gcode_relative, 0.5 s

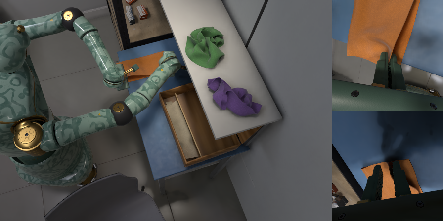R 763 -61 28, 22 50 -84, -35 -76 -54, 18. L 549 -34 26, 29 42 -86, -14 -87 -47, 2. Base. Camera 434 -704 1144, 18 35 -92, 90 -44 0

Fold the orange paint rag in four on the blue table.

T1 G91 G1 X-9.2 Y-19.8 Z28.7 A-0.5 B-1.1 C1.1 S21.9
T2 G91 G1 X-5.2 Y0.9 Z-1.0 A0.0 B0.0 C0.0 S13.9
